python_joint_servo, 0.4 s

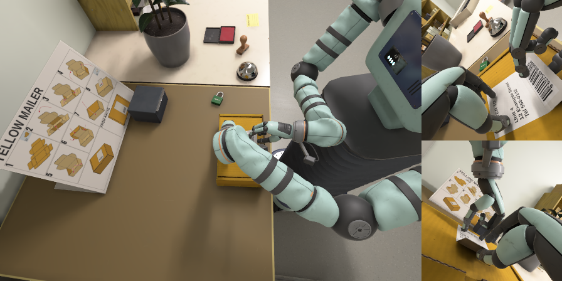R joints 38 -2 -63 98 -2 -132 132, 442 48 98, 66 -10 -74, 67 -37 65, 7, tips 13 25 104, 13 53 105, 5 37 62. L joints 59 26 -37 75 108 -94 -18, 515 34 87, 0 -1 -100, -1 100 -1, 21, tips 13 -15 104, 13 -62 105, 5 -36 62. Torso joints 317. Base. Camera 568 319 680, 1 -44 -90, -99 12 -7
right.servo_j([0.669, -0.027, -1.106, 1.706, -0.035, -2.303, 2.296])
right.gripper.move(0.007)
right.move_thumb(0.013, 0.025, 0.104)
right.move_index(0.013, 0.053, 0.105)
right.move_middle(0.005, 0.037, 0.062)
left.servo_j([1.022, 0.452, -0.649, 1.312, 1.887, -1.643, -0.310])
left.gripper.move(0.021)
left.move_thumb(0.013, -0.015, 0.104)
left.move_index(0.013, -0.062, 0.105)
left.move_middle(0.005, -0.036, 0.062)
torso.move(0.317)
base.move(0.000, 0.000, 0.000)

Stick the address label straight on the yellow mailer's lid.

right.servo_j([0.648, -0.043, -1.154, 1.764, 0.014, -2.428, 2.355])
right.move_index(0.013, 0.054, 0.105)
left.servo_j([1.017, 0.446, -0.653, 1.299, 1.878, -1.641, -0.321])
left.gripper.move(0.027)
left.move_thumb(0.012, -0.013, 0.104)
left.move_index(0.013, -0.069, 0.106)
